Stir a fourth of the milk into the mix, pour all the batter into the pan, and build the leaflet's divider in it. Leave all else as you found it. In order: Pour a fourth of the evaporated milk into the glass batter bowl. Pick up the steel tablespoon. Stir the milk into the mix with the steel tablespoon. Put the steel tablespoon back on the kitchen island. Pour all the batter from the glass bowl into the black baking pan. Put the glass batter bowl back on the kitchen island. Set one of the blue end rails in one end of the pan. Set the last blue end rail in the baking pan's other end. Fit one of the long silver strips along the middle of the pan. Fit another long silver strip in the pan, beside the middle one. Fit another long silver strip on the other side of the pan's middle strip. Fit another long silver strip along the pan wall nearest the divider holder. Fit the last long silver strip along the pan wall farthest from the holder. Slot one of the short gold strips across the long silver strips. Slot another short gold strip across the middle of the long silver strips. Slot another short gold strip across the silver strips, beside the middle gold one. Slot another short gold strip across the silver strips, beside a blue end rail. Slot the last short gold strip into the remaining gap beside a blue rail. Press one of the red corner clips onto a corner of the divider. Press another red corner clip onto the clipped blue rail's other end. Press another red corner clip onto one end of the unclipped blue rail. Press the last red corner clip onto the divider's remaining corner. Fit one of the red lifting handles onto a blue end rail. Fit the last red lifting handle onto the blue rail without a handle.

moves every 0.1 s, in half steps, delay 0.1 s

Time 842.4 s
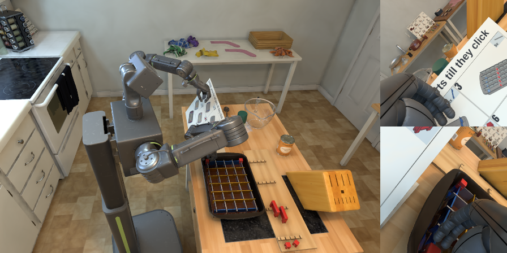C540 R529726461492600501600508501025t511518604i520555605m506555605r492536547l482535543e539634410 L523677524507600499401507513009t513471604i520450606m505450605r492467555l482467550e432643566

R565464413500484500500t501505500m500501500r500499503e495458379
R579488397500482500500m500501500r500498506l500498505e497484359
R584496391500480500500m500501500r500499504l500499503e498520333
R584498391500480500500r500500503e492554317
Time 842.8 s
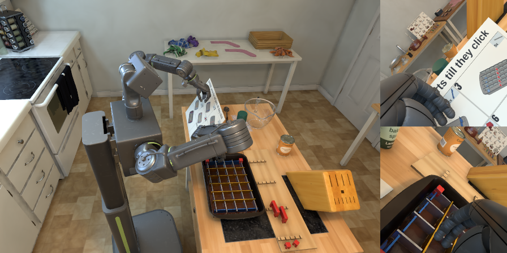C540 R538717449492600501599508509024t512520604i520557605m506556605r492535550l482534546e538625390 L523677524507600499401507513009t513471604i520450606m505450605r492467555l482467550e433643566

R582500390499480497500r500500503l501500501e479578311
R583500388499480497500l501500502e460590320
R583500388499480497500e443592337
R584500389499480497500e432588358
